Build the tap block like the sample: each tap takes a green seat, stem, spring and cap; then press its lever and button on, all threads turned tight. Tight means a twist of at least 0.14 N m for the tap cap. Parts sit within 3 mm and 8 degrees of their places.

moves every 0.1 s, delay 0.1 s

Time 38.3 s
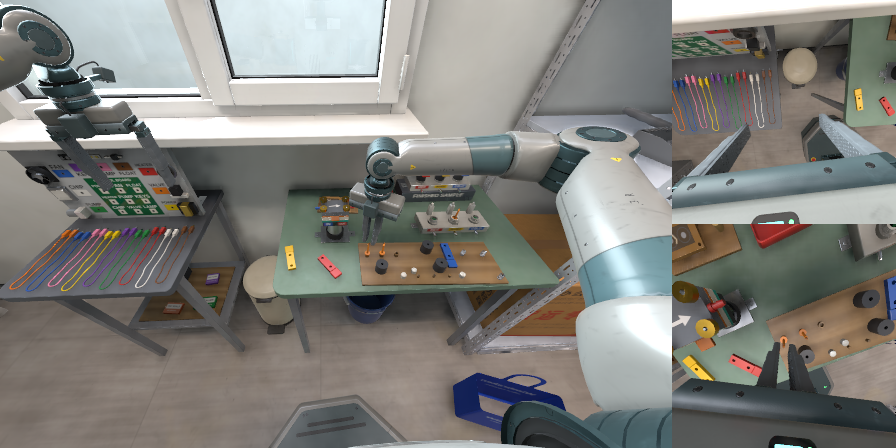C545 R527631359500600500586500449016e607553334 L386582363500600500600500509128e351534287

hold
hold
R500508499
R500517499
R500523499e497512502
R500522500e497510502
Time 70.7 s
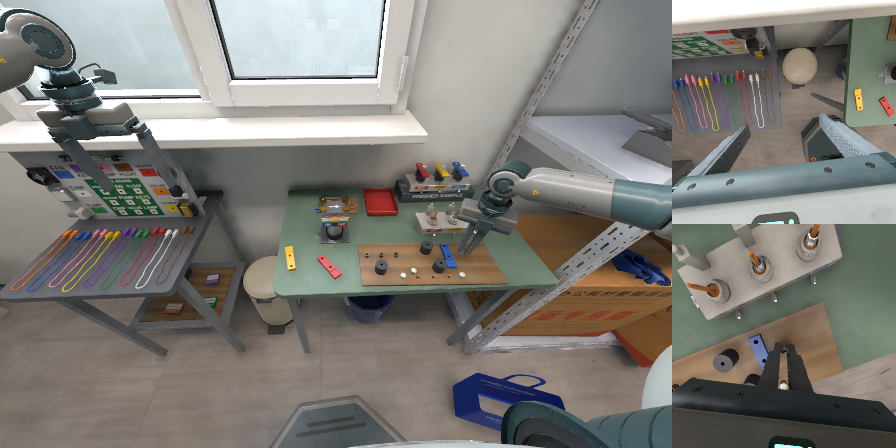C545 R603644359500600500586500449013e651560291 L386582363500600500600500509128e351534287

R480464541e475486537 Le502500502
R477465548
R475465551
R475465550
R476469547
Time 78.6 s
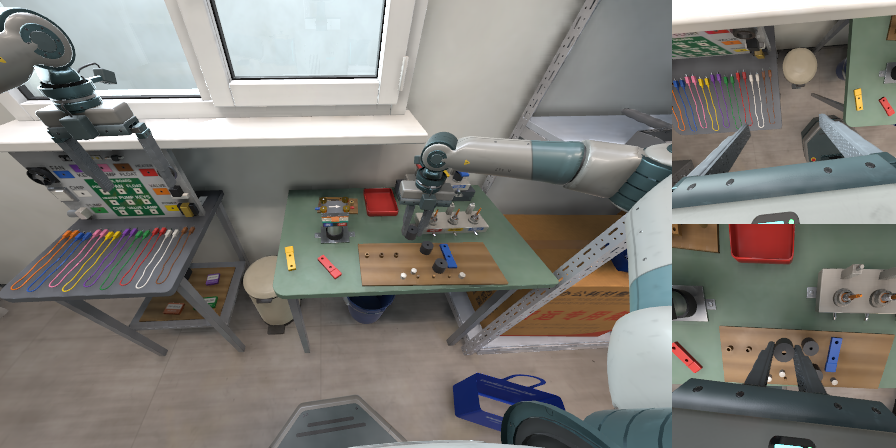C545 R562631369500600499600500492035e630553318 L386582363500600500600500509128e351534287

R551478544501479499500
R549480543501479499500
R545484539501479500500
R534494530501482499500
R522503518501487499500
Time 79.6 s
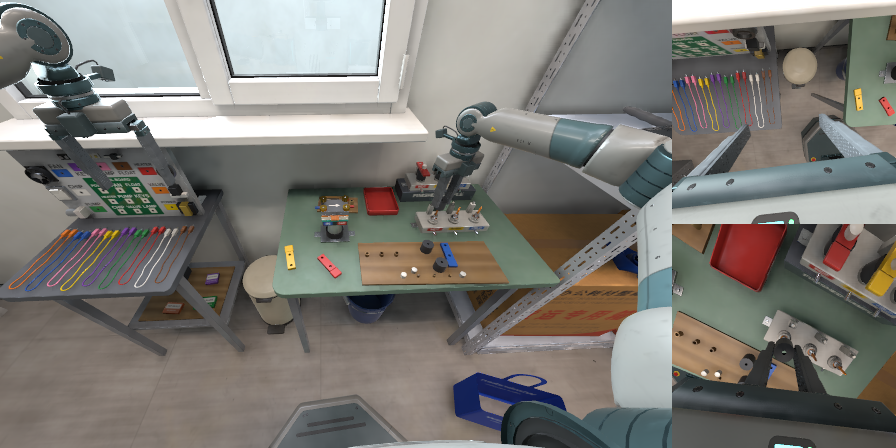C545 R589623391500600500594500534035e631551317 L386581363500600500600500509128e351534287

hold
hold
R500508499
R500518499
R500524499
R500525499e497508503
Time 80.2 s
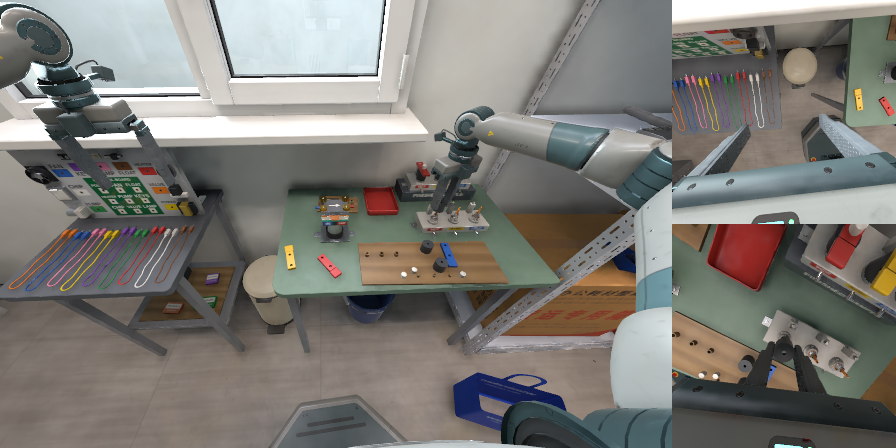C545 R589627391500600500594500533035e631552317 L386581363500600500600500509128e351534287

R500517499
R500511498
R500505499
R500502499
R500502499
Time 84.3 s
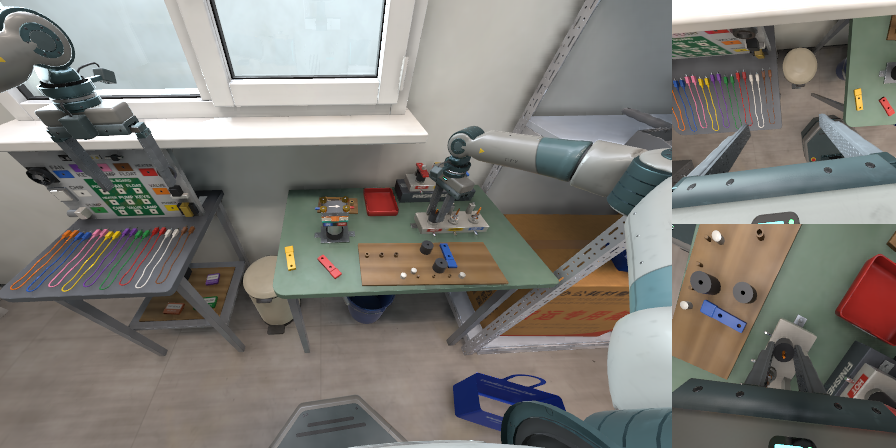C545 R589638391500600500477500597035e630555318 L386582363500600500600500509128e351534287

R500500499500574500500
R500500499500570500500
R500500499500551500500
hold
hold
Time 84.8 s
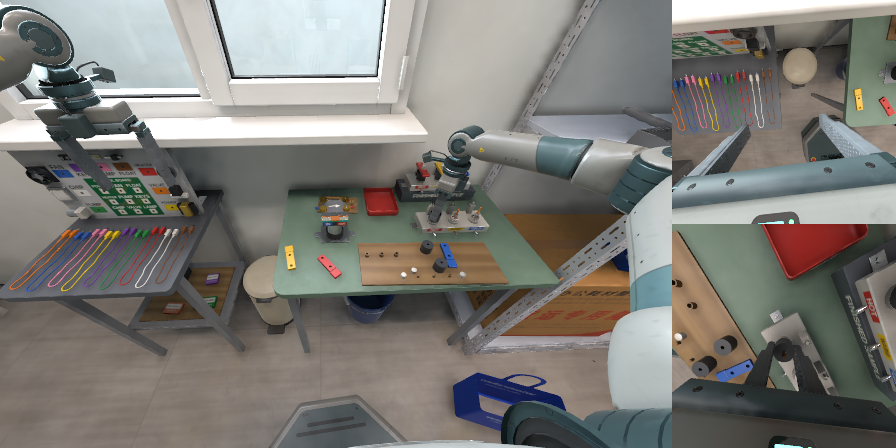C545 R589638391500600500563500578035e630554318 L386582363500600500600500509128e351534287

hold
hold
hold
R500499499500501500510
R500499499500501500505
hold
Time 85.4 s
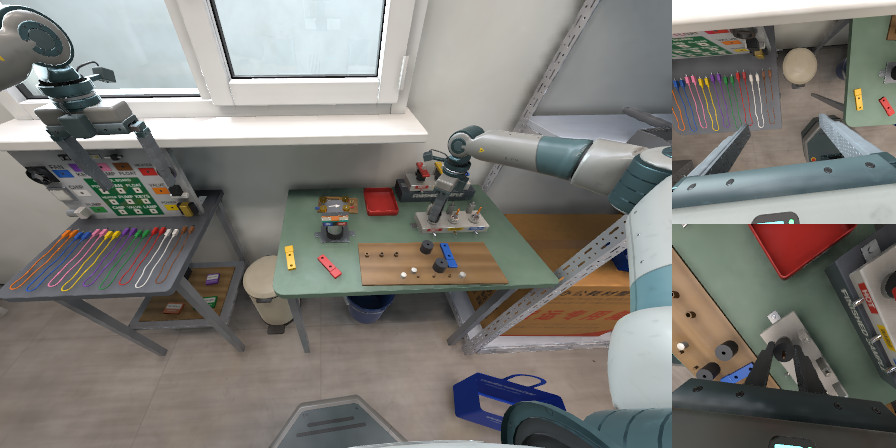C545 R589638391500600500567500574037e630554318 L386582363500600500600500509128e351534287

R500499499
R500499499500487500500e498498501
R500499499500465500500
R500499499500444500500
R500499499500432500500
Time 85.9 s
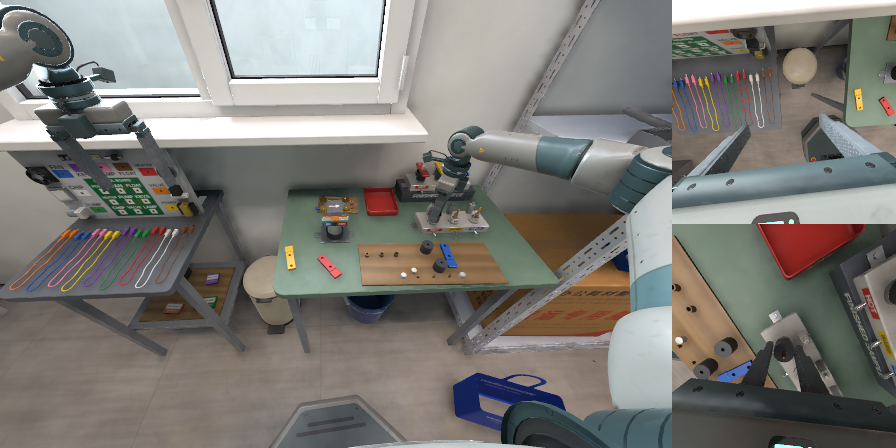C545 R589638391500600500550500586040e630554318 L386582363500600500600500509128e351534287

R500499499500428500500e498500501
R500499499500426500500
R500498499500426501500
R500498499500425500500
R500498499500425500500
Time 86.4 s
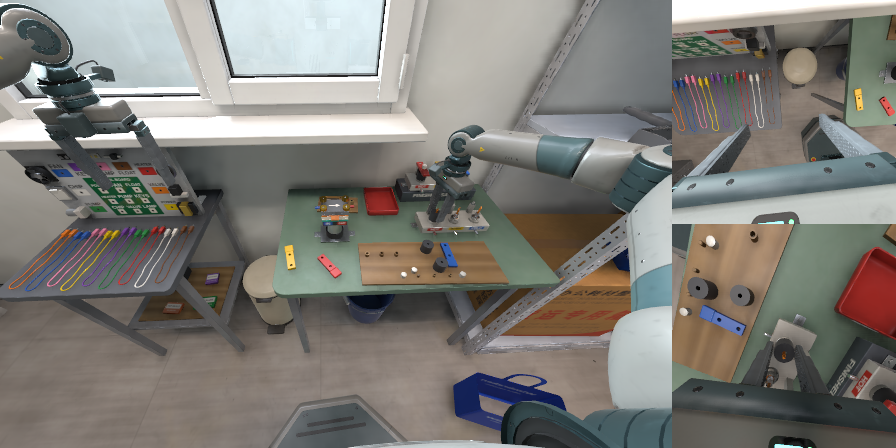C545 R589637391500600500463501593040e630554318 L386581363500600500600500509128e351534287

R500499499501425500500
R500499499500426501500e498502502
R500499499500426501500
R500499500500426500500
R500500500501425500500
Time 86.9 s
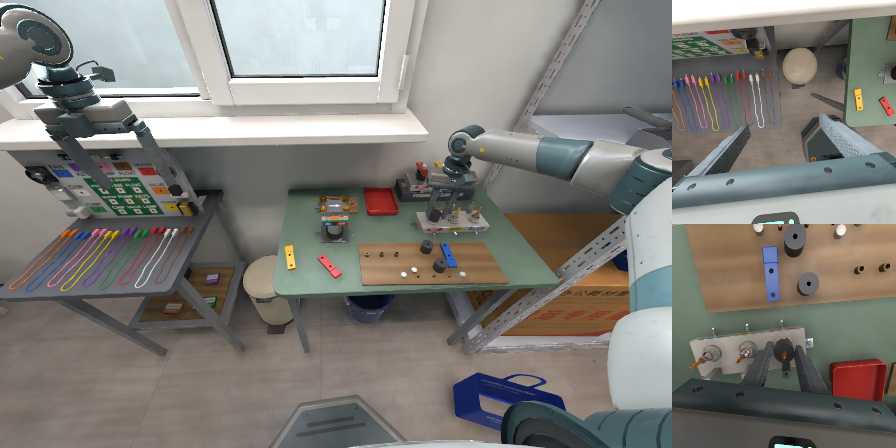C545 R589638391500600500401500514040e630555318 L386581363500600500600500509128e351534287

R500499500501425500500e497501503
R500499499500425500500
R500499499500426500500
R500499498500426500500
R500499499500426500500
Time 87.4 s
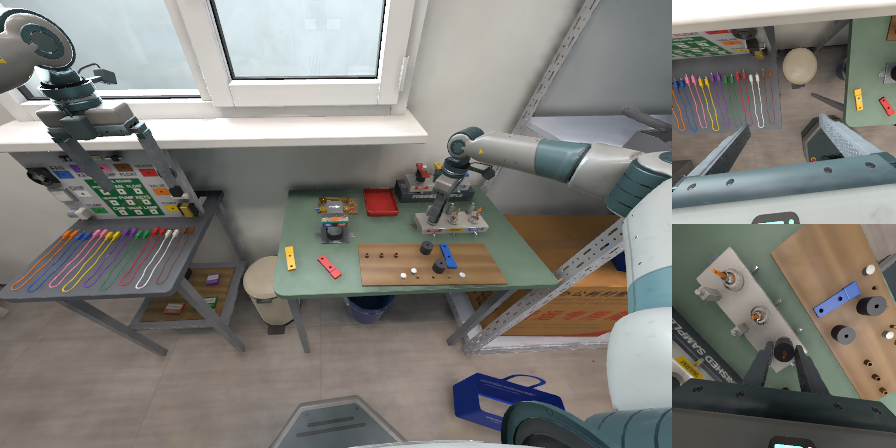C545 R589638391500600500438500421040e630556318 L386582363500600500600500509128e351535287

R500499499500426500500e497501502 Le502502503
R500499499500425500500
R500499499500425500500
R500499499500425500500
R500499499500426500500
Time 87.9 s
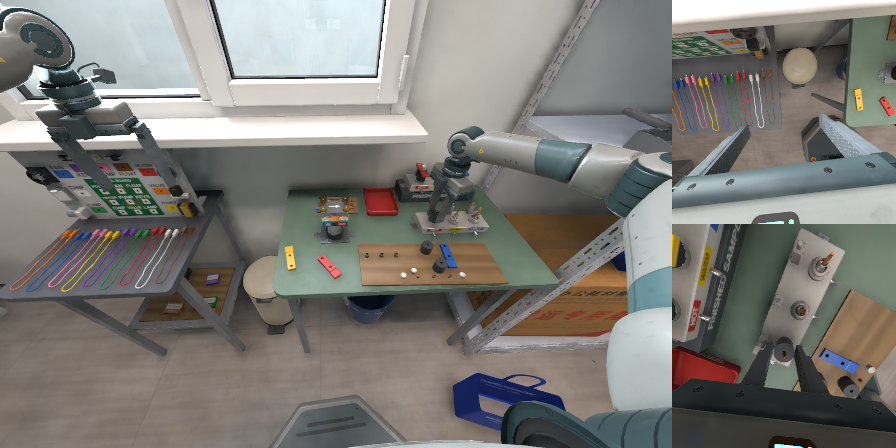C545 R588638391500600500537500407040e630557318 L386582363500600500600500509128e351534287

R500499499500426500500e498500503
R500499499500426500500
R500499499500425500500
R500499499500425500500
R500499499500438500500
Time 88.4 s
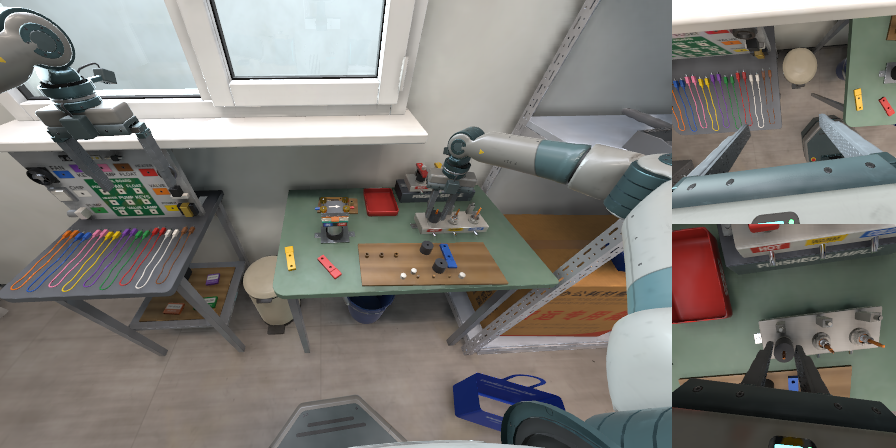C545 R588638391500600500600500496040e630557318 L386582363500600500600500509128e351535287

R500499499500460500500
R501499499500481500490
hold
R500499499
hold
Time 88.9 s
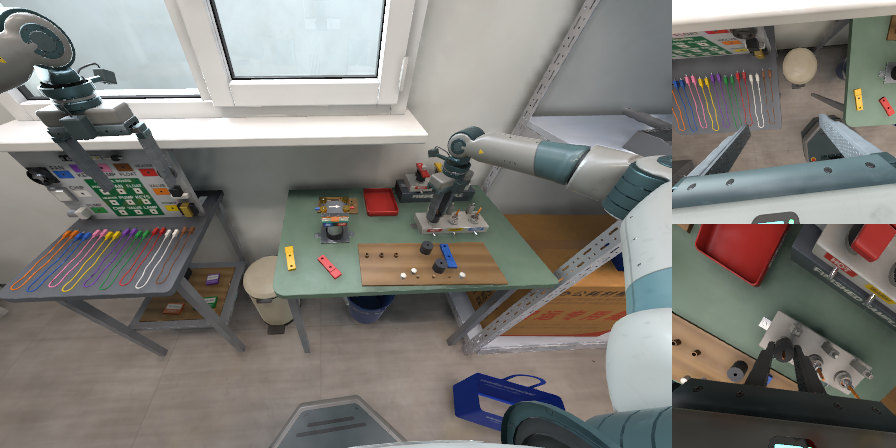C545 R589638391500600500591500540035e630558318 L386582363500600500600500509128e351535287

R500499499500513500494
R500499499500535500500e498498503
R500499499500556500500
R500499499500568500500
R500499499500572500500
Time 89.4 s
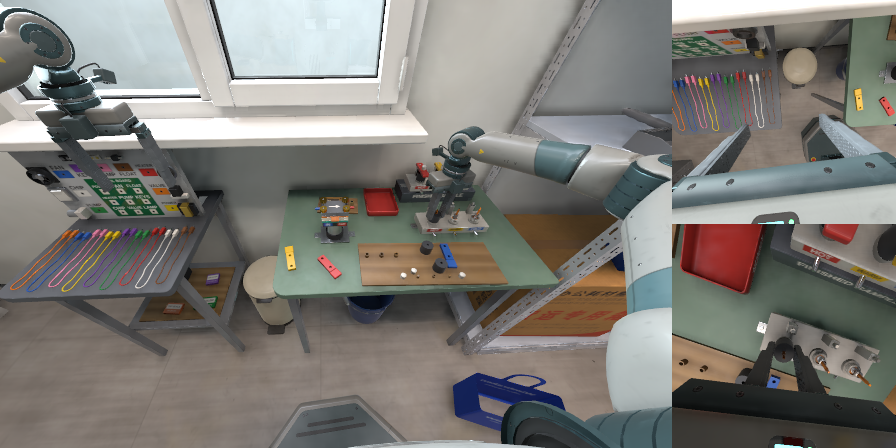C545 R589638391500600500599500512035e630557318 L386582363500600500600500509128e351534287

R500499499500574500500e498499503
R500499499500574500500
R500499499500575500500
R500499499500574500500
R500499499500574500500e496498503 Le502501503
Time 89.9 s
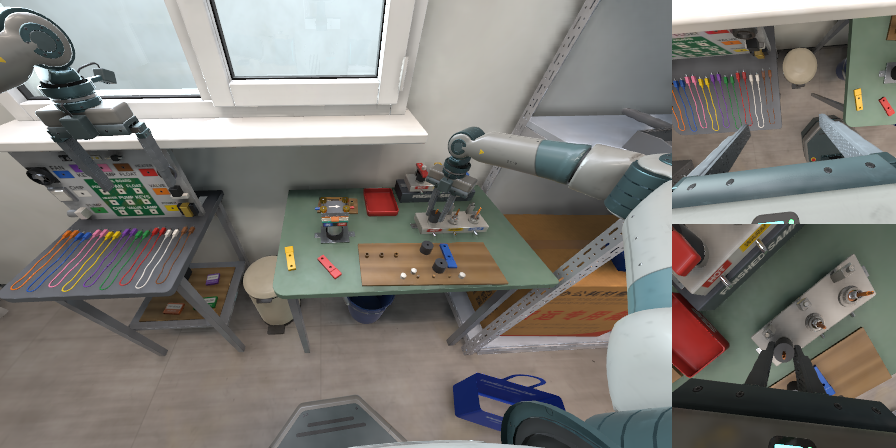C545 R589638391500600500561500421035e630557317 L386582363500600500600500509128e351534287

R500499499500574500500
R500499499500575500500
R500499499500575500500
R500499499500575500500
R500499499500575500500e496499503
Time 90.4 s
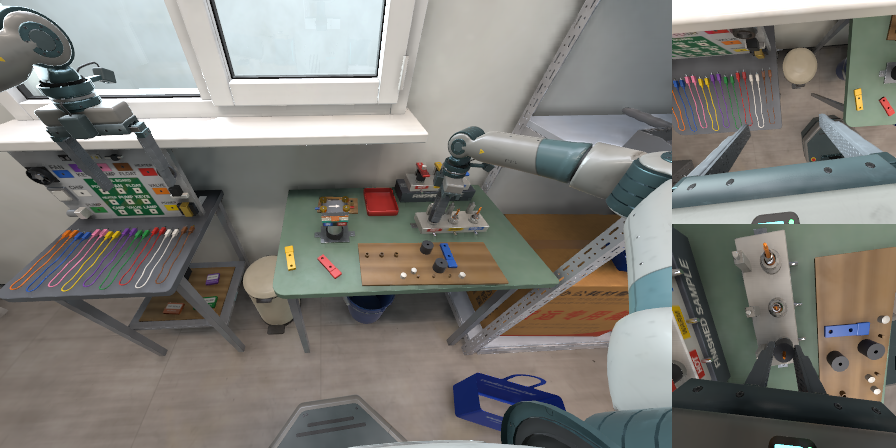C545 R589638391500600500463500407035e630556317 L386582363500600500600500509128e351534287

R500499499500575500500
R500499499500575500500
R500499499500574500500
R500499499500574501500e497499503
R500499499500574501500
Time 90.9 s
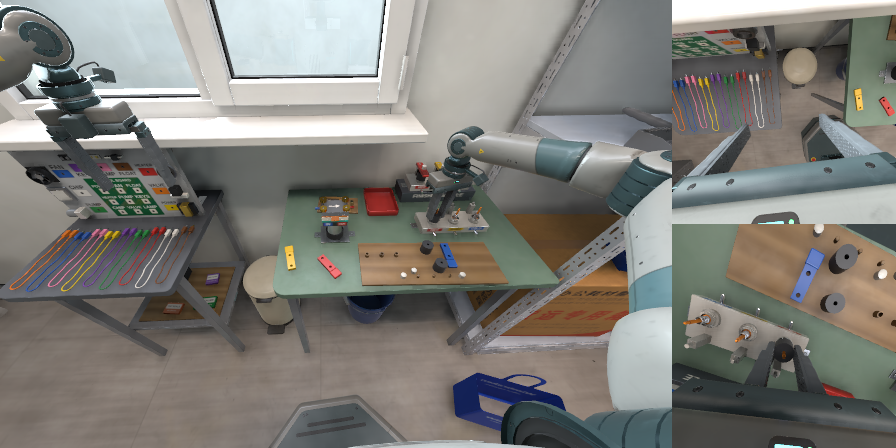C545 R589638391501600500400501497035e630556318 L386582363500600500600500509128e351534287

R500499499500575500500
R500499499500575500500
R500499499500575500500e497498502 Le502502503
R500499499500574500500
R500499499500574500500
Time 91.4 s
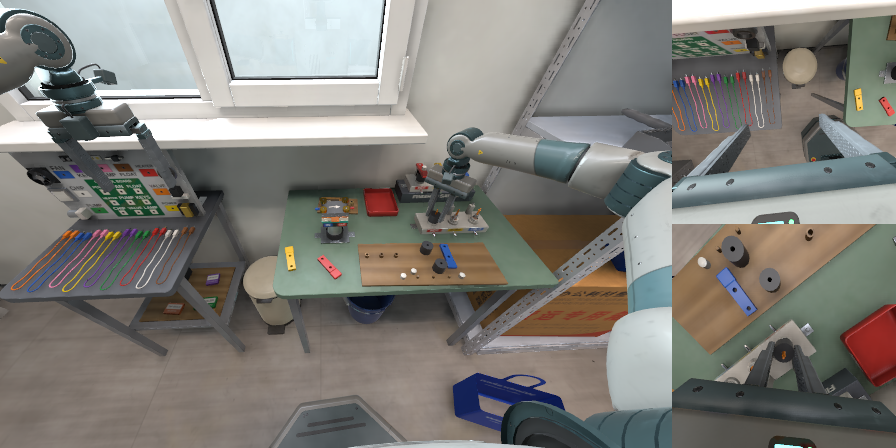C545 R589639391500600500439500579035e630556318 L386582363500600500600500509128e351535287

R500499499500575500500
R500499499500575500500e498498501
R500499499500575500500
R500499499500562500500
R500499499500540500500
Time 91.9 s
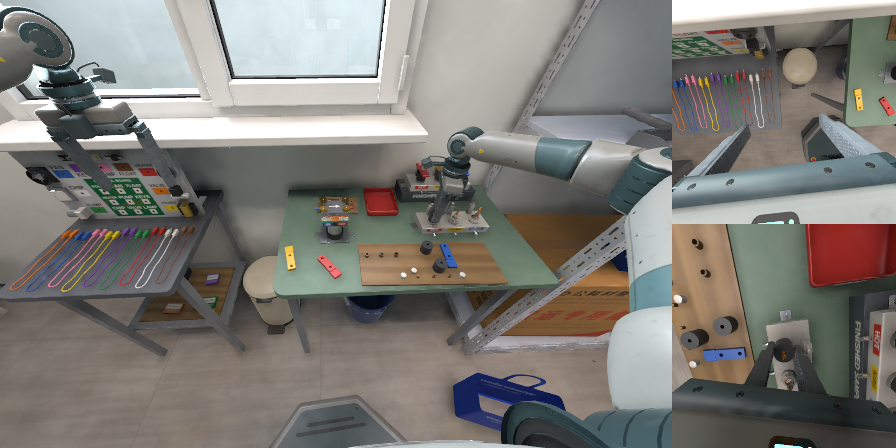C545 R588638391500600500547500588035e630554318 L386582363500600500600500509128e351534287

hold
hold
hold
hold
R500499499500500500510
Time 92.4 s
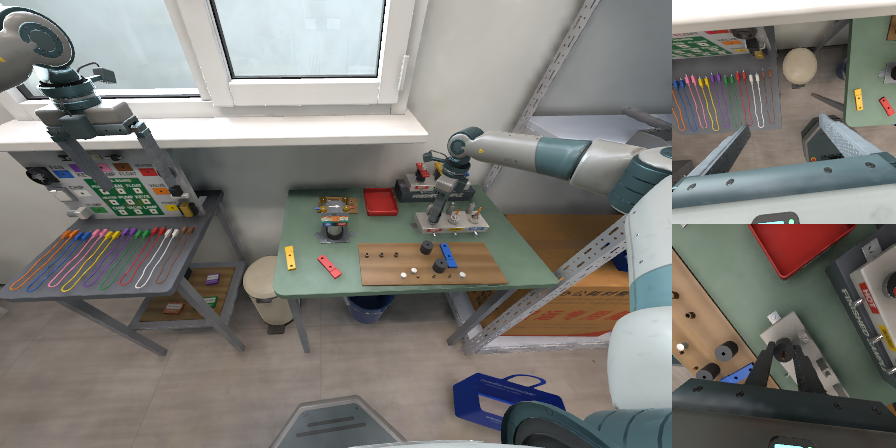C545 R588638391500600500567500574035e630554318 L386582363500600500600500509128e351534287

R500499499500500500506
hold
hold
R500499499501496500500
R500499499501477500500
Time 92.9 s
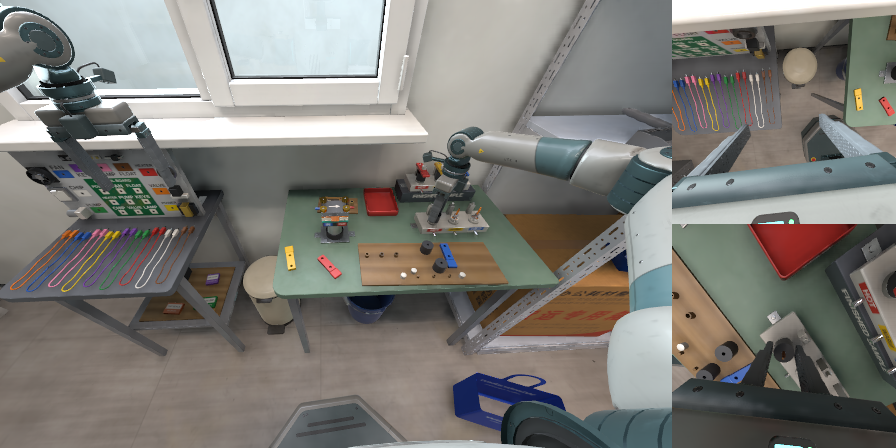C545 R588638391500600499567500574041e630554318 L386582363500600500600500509128e351534287

R500499499500454500500
R500499499500437500500e498501501
R500499499500429500500
R500499499500427500500
R500499499500426500500
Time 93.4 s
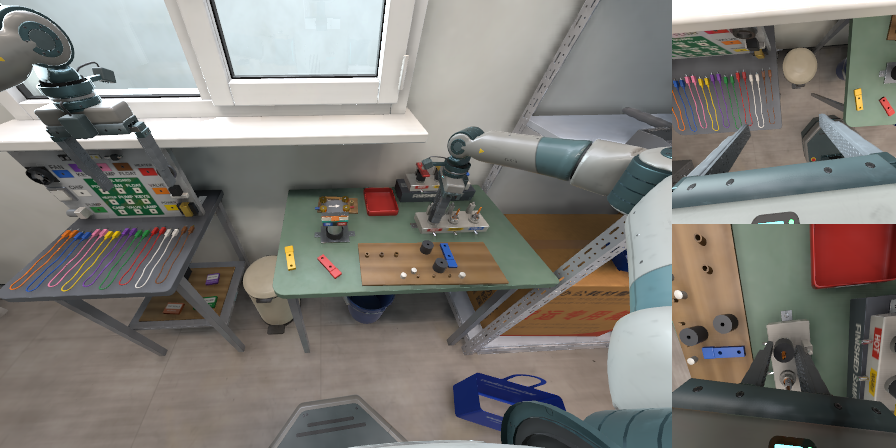C545 R588638391500600500514500599041e630554318 L386582363500600500600500509128e351534287

R500499499500426500500e498500501
R500499499500425500500
R500498499501425500500
R500499499500425500500
R500499499500426500500
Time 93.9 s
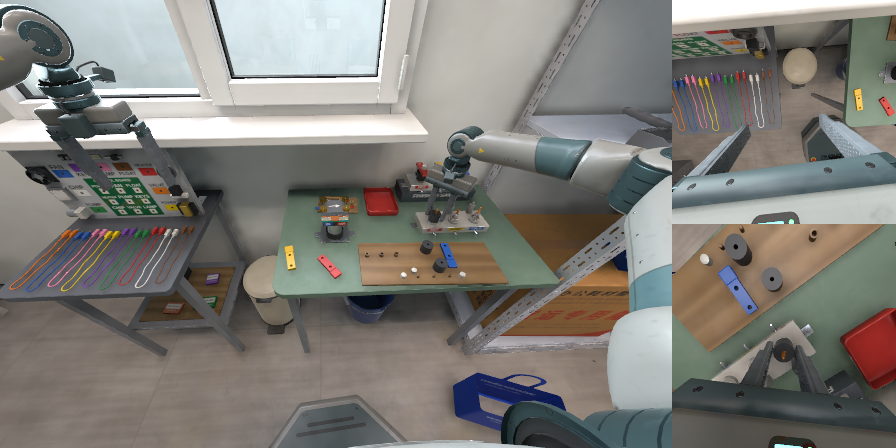C545 R588638391500600500415500553041e630555318 L386582363500600500600500509128e351534287

R500499499500426500500
R500499499500426501500e498500501
R501499499500426501500
R500499499500425500500
R500499499500425500500
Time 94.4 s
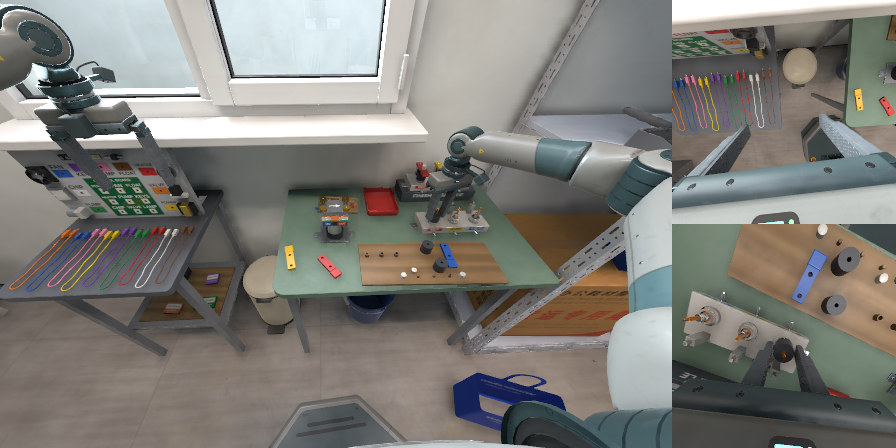C545 R588638391500600500407500463041e630555318 L386581363500600500600500509128e351534287

R500499499500425500500
R500499499500426500500
R500499499500426500500e497500502
R500499499500426500500
R500499499500425500500
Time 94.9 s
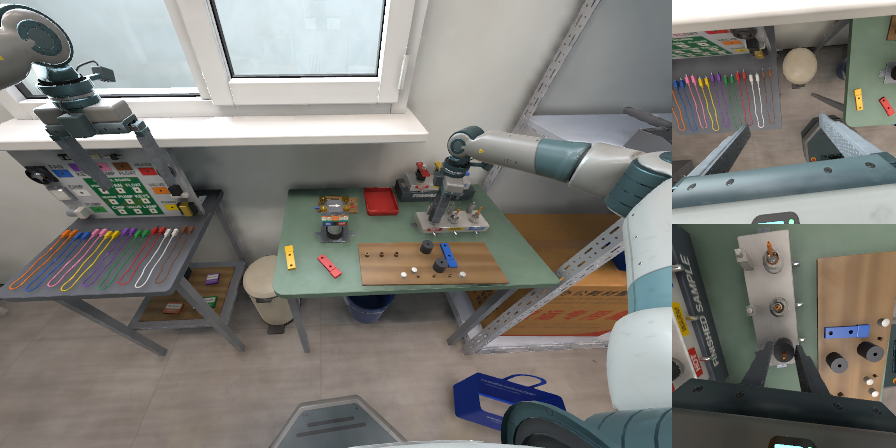C545 R589638391501600500496500400041e630556318 L386581363500600500600500509128e351534287

R500499499500425501500
R500499499500425500500
R501499499500426500500e498502503
R500499499500426500500
R500499499500426500500
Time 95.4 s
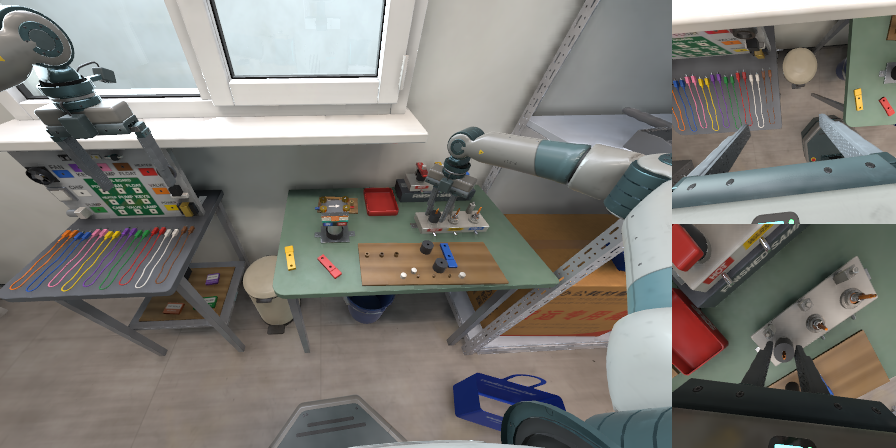C545 R588638391500600500579500438041e630557318 L386582363500600500600500509128e351534287

R500499499500426500500
R500499499500429500500e498500502
R500499499500448500500
R500499499500471500489
hold
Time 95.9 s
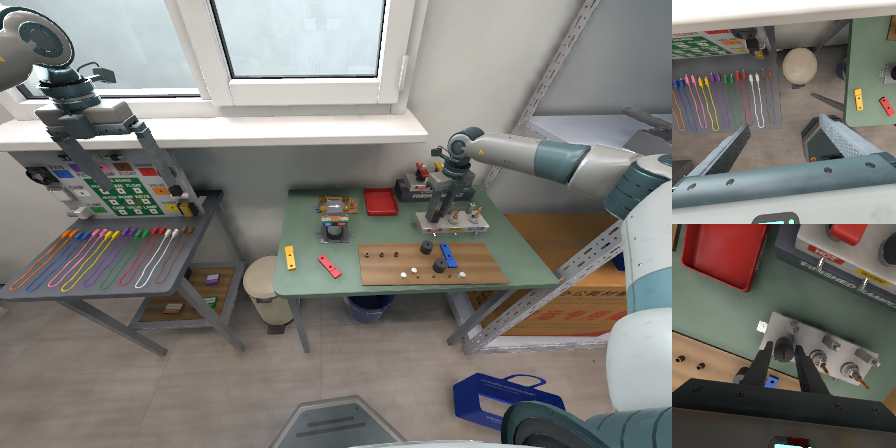C545 R589639391500600500594500535041e630557318 L386582363500600500600500509128e351534287

hold
hold
R500499499500504500494
R500499499500523500500
R500499499500546500500
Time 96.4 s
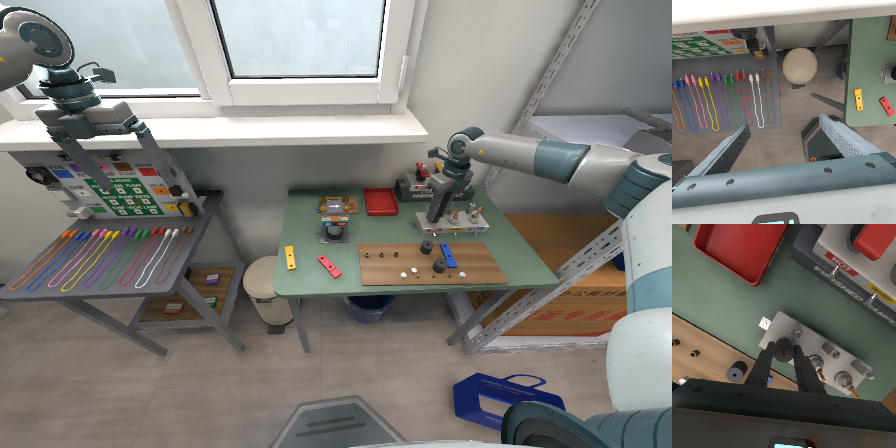C545 R589639391500600500592500539035e630557318 L386582363500600500600500509128e351534287

R500499499500563500500
R500499499500571500500e498499503
R500499499500573500500
R500499499500574500500
R500499499500574500500
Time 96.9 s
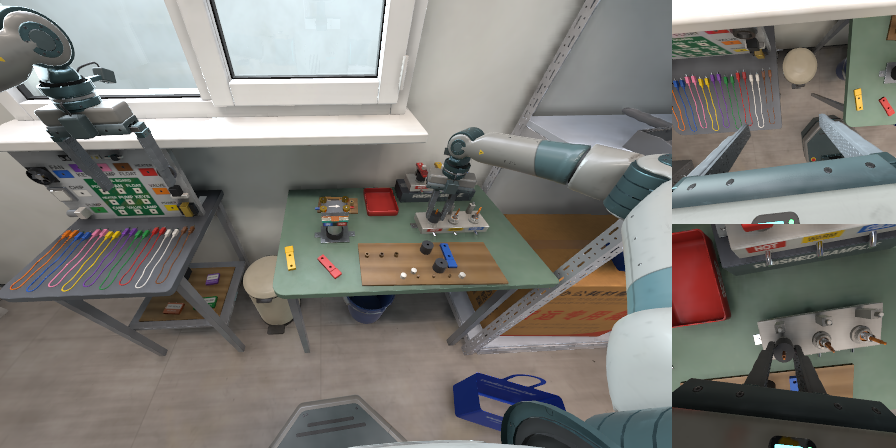C545 R588639391500600500593500462035e630557318 L386582363500600500600500509128e351534287

R500499499500574500500e497499503
R500499499500575500500
R500499499500575500500
R500499499500575500500
R500499499500574500500e496499503 Le502501502
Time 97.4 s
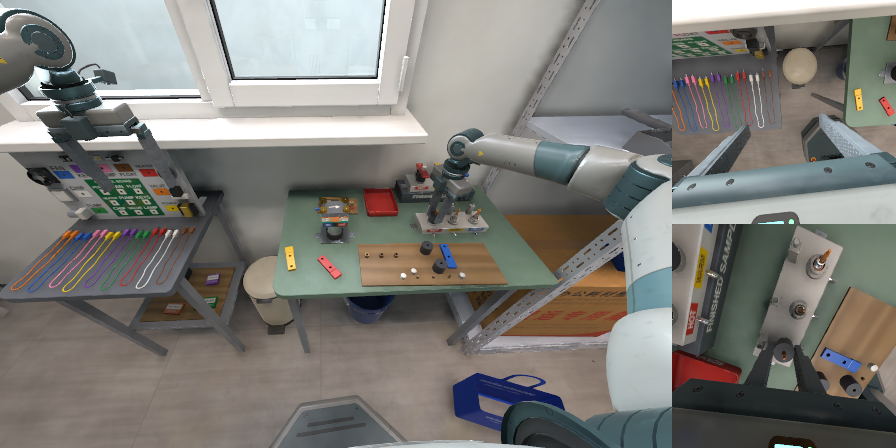C545 R588639391500600500514500401035e630557318 L386583363500600500600500509128e351535287

R500499499500574500500
R500499499500575500500
R500499499500575500500
R500499499500575500500e496499503
R500499499500574500500
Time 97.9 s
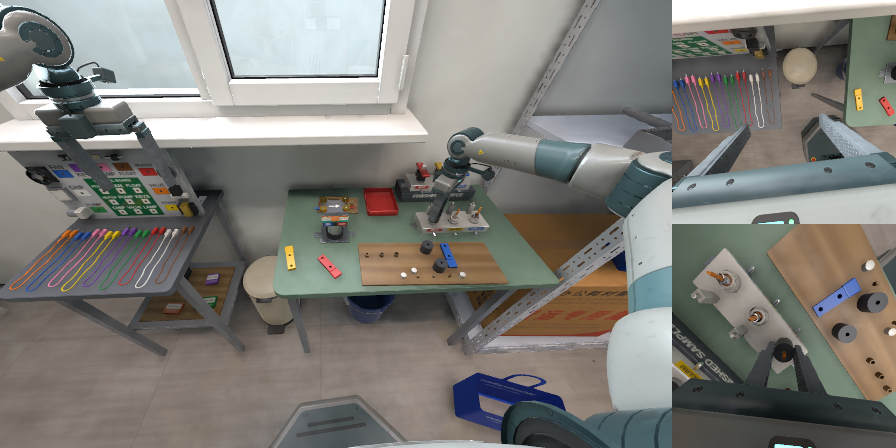C545 R588639391500600500421500439035e630556318 L386582363500600500600500509128e351534287

R500499499500574500500
R500499499500574500500
R500499499500575501500e497498502 Le502501504
R500499499500575501500
R500499499500575500500
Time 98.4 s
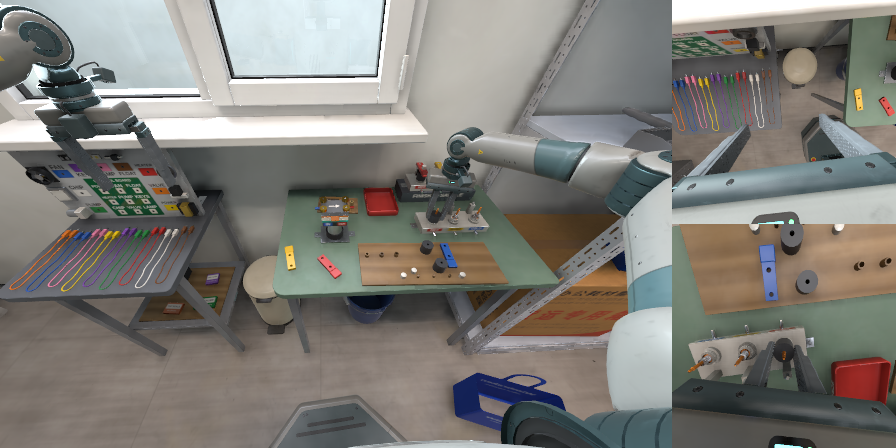C545 R589639391500600500407500537035e630556318 L386582363500600500600500509128e351534287

R500499499500575500500
R500499499500574500500
R500499499500574500500e498499501
R500499499501574500500
R500499499501575500500
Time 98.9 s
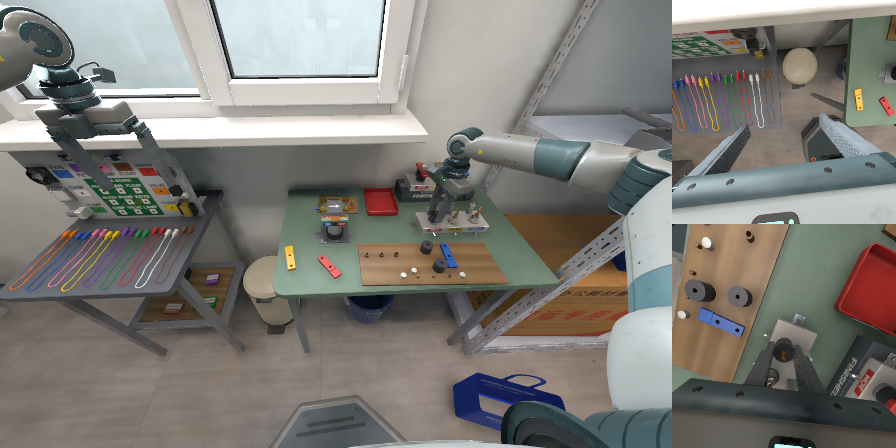C545 R589639391500600499486501599035e630555318 L386582363500600500600500509128e351534287

R500499499500571500500
R500499499500552500500
hold
hold
hold
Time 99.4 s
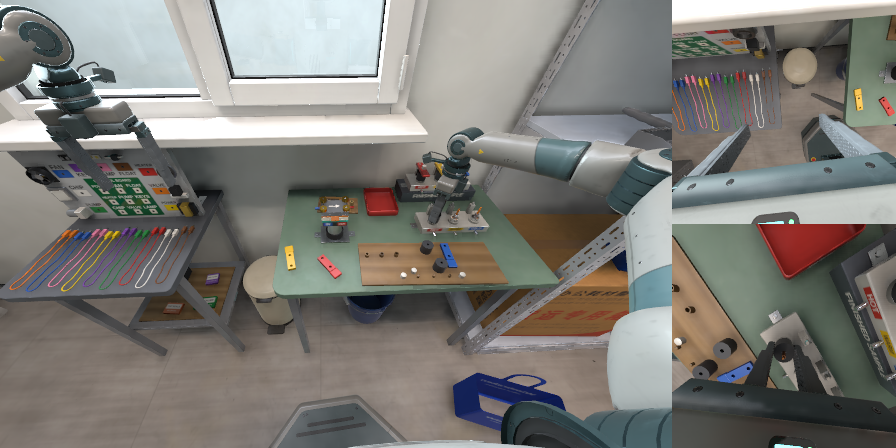C545 R589639391500600499566500575035e630555318 L386582363500600500600500509128e351534287

hold
hold
R500499499501501500510
R500499499501500500506
hold
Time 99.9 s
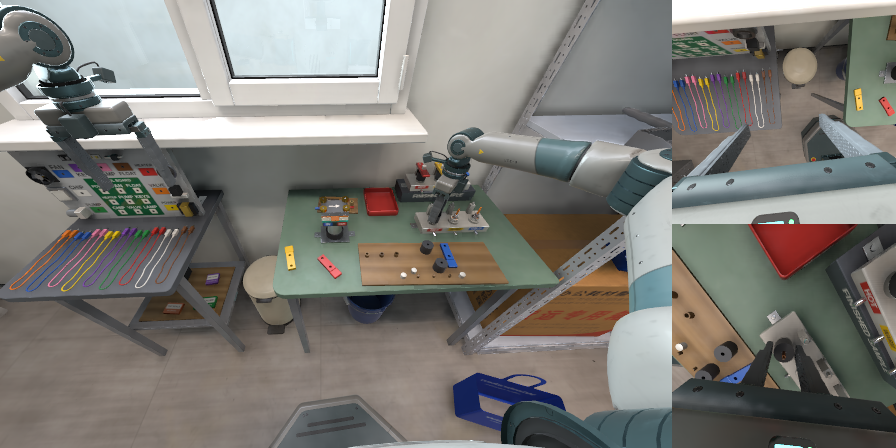C545 R589639391500600500567500574043e630555318 L386582363500600500600500509128e351534287

R500499499500500500500
R500499499500488500500e495497505
R500499499500466500500
R500499499500446500500
R500500499500434500500
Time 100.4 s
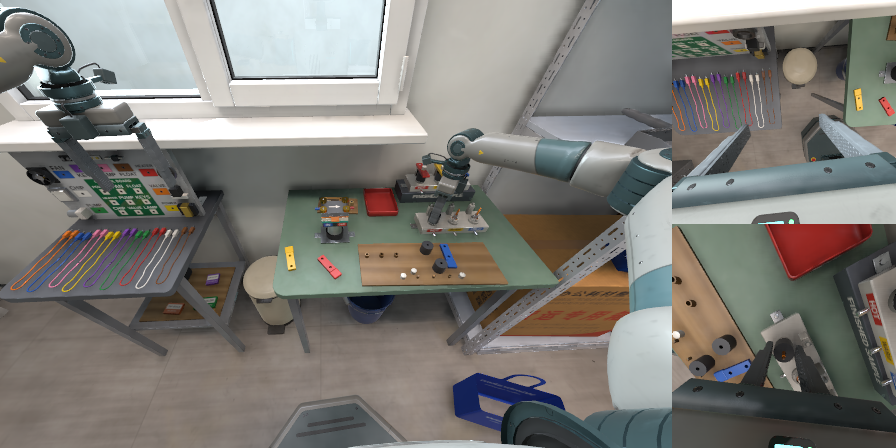C545 R589640391500600500551500586041e630555318 L386582363500600500600500509128e351534287

R500499499500429500500
R500499499500427500500
R500499499501427500500
R500499499501427500500e498501502 Le502501502
R500499499500427500500
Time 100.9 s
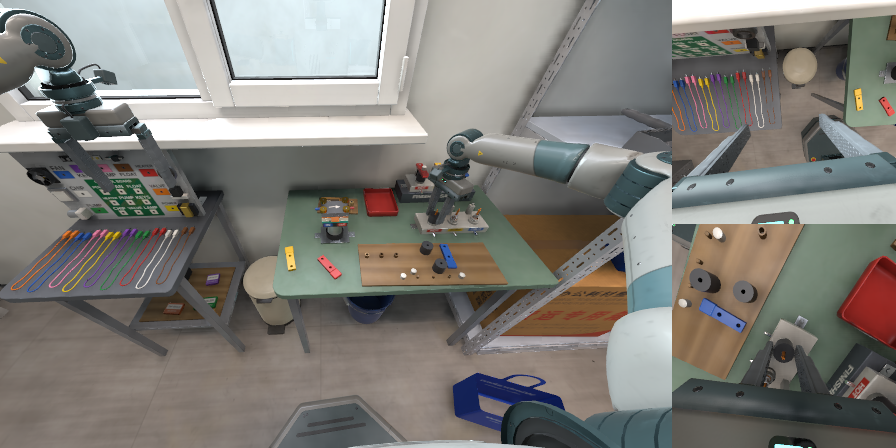C545 R589640391500600500455500589041e630556318 L386583363500600500600500509128e351534287

R500499499500427500500
R500499499500427500500
R500499499500427500500
R500499499500439500500e497501502
R500499499500461500500
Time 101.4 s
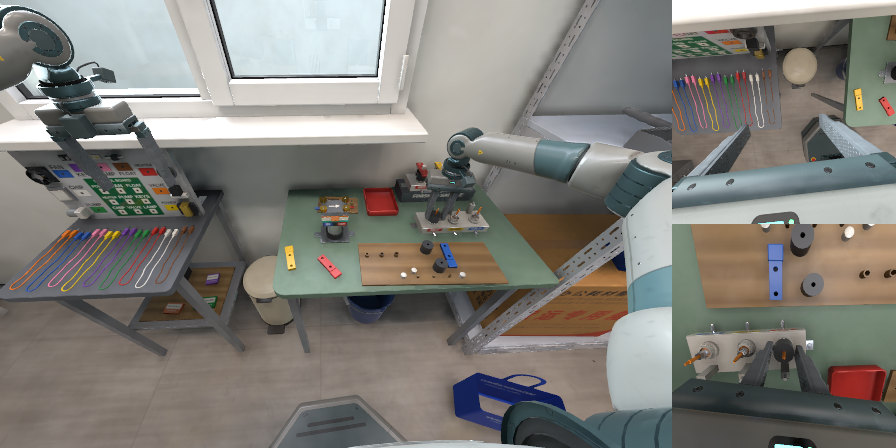C545 R589639391500600500400500509041e630556318 L386582363500600500600500509128e351534287

R500499499500482500489
hold
hold
hold
R500499499501510500500
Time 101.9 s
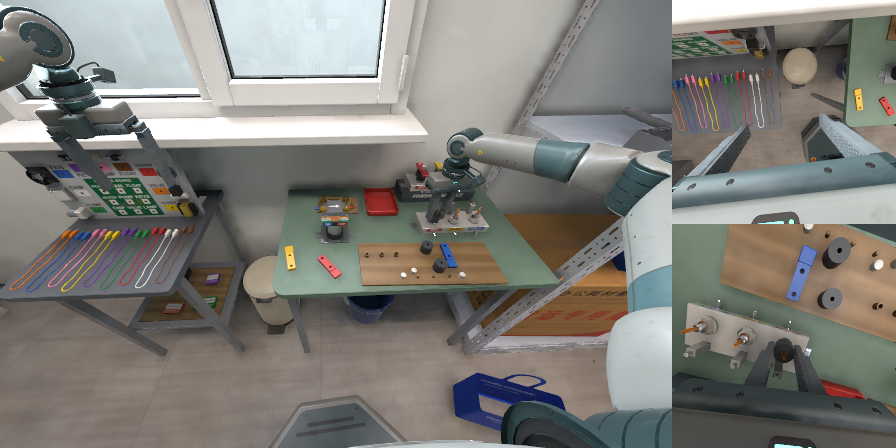C545 R589639391500600500401500485035e630556318 L386582363500600500600500509128e351534287

R500499499501528500493
R500499499500545500504
R500499499500555500500
R500499499500559500500e497499502
R500499499500560500500
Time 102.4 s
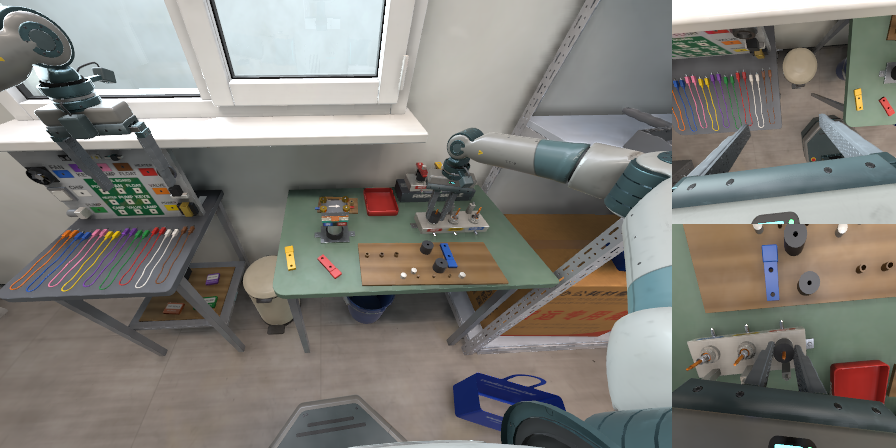C545 R589639391500600500408500540035e630556318 L386582363500600500600500509128e351534287

R500499499500560500500
R500499499500560500500
R500499499500559500500e497497502
R500499499500557500500
R500499499500553500500
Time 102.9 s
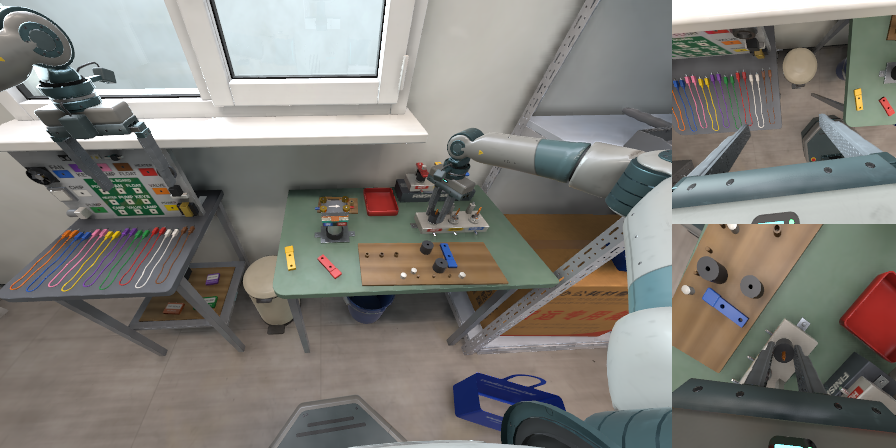C545 R588639391500600500460500592035e630556318 L386582363500600500600500509128e351534287

R500499499500547500500
R501499499500536500500
R501499499500522499500
hold
hold
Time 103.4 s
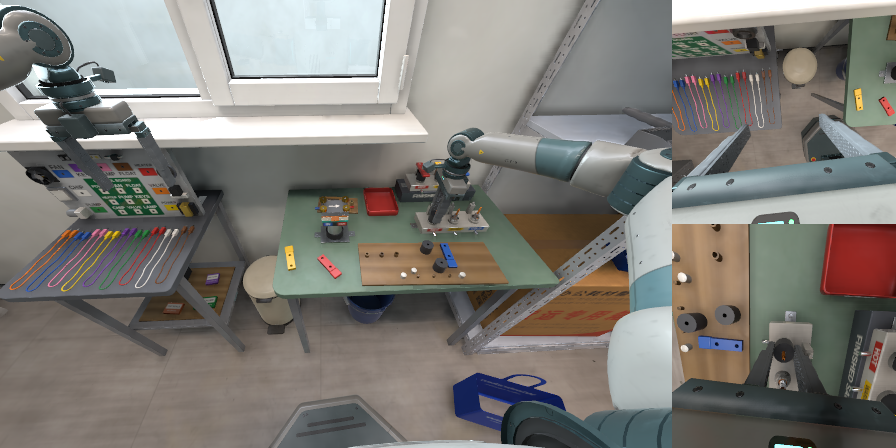C545 R589639391500600500510500599035e630555318 L386582363500600500600500509128e351534287

hold
hold
R500499499500502500510
R500499499500502500506
hold
hold
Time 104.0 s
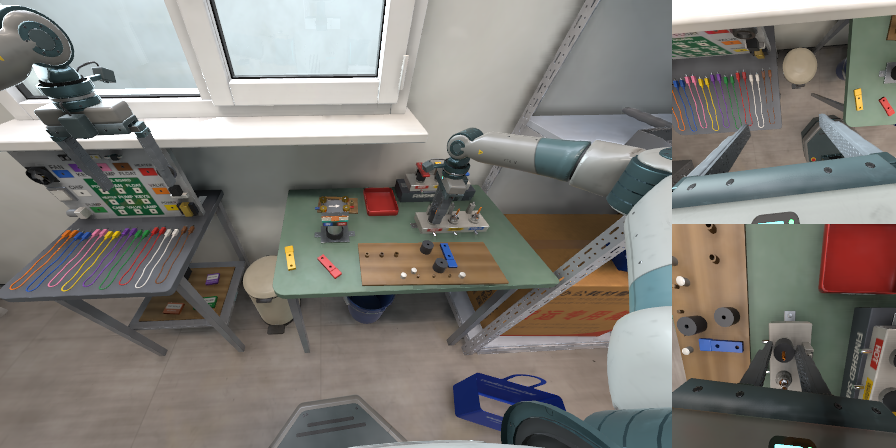C545 R589639391500600500513500599041e630555318 L386582363500600500600500509128e351534287

R500497499500497500500
R500485499500482500500
R499471498500465500500
R498462495500448501500
R495462489500437501505
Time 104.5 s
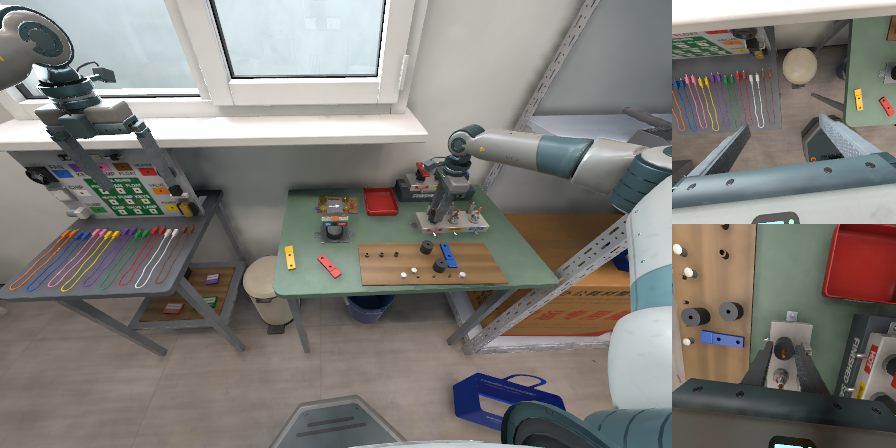C545 R589636391501600500498500600041e630553318 L386582363500600500600500509128e351534287

R492474480500432500500e506489494
R488490470500430500500
R483506462500430500500
R481517456500429500500
R480525453500429500500
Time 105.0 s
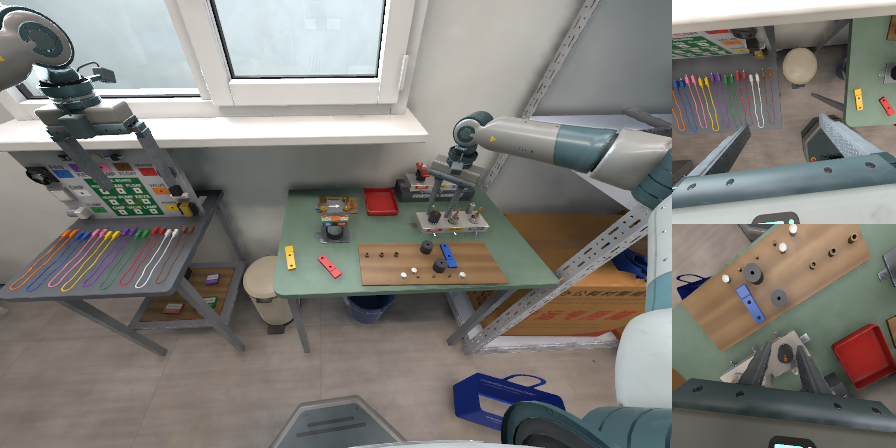C545 R584628381501600500413500550046e635551313 L386582363500600500600500509128e351534287

R480527454500431500500e509510491
R482526459499438501500
R485521466499448501500
R490513478499466501500
R495507488
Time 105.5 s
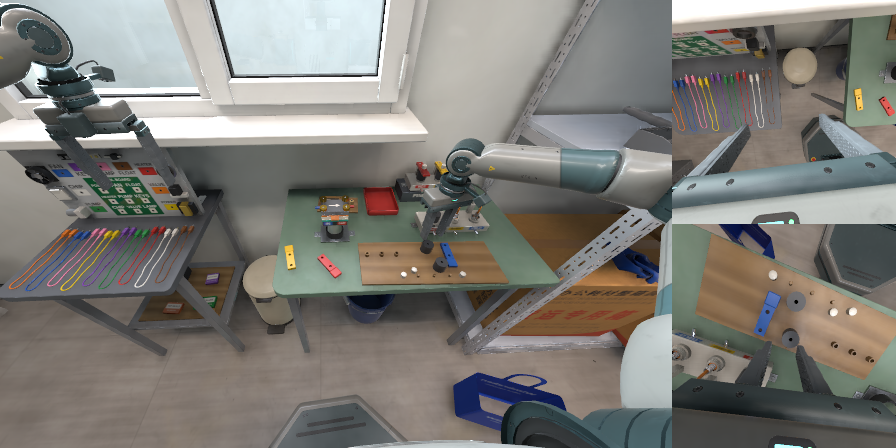C545 R576637366500600500404501470046e638554309 L386581363500600500600500509128e351533287

hold
hold
hold
R500499499500500500500
R500503499
R500511499
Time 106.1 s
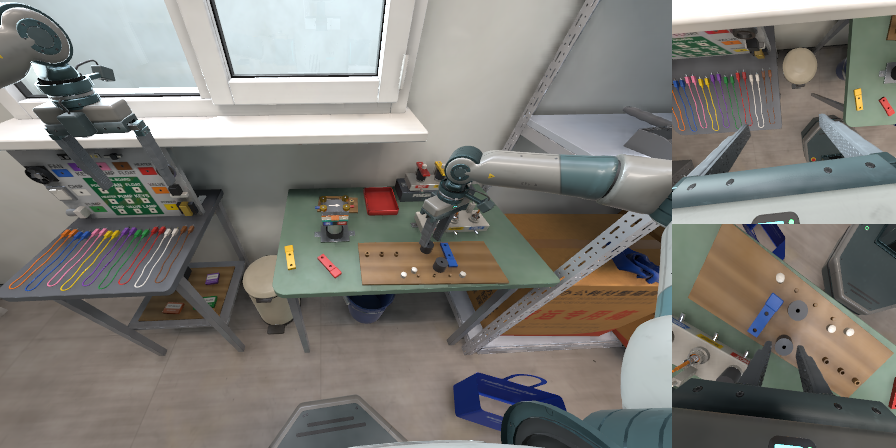C545 R575639364500600500410500456046e638555309 L386581363500600500600500509128e351533287

R500517499
R500519499
R500515499
hold
hold
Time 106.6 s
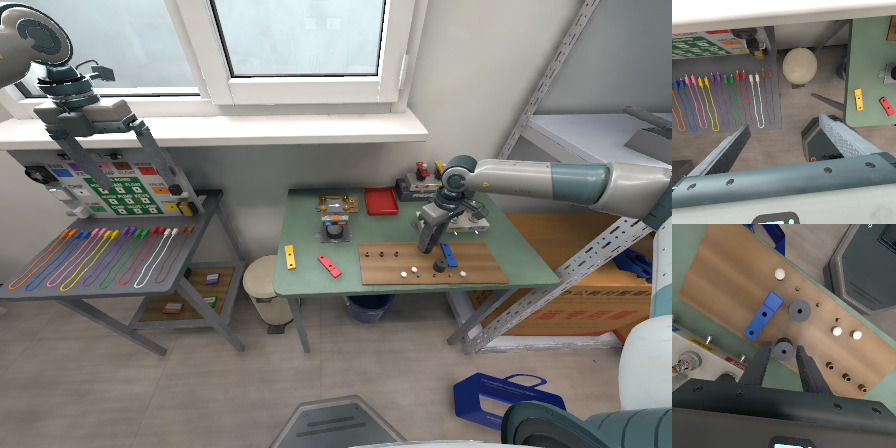C545 R575645363500600500410500456046e638557310 L386581363500600500600500509128e351533287

hold
R500500499500500500484
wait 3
R500500499500500500494
hold
hold
R503489502500481500500
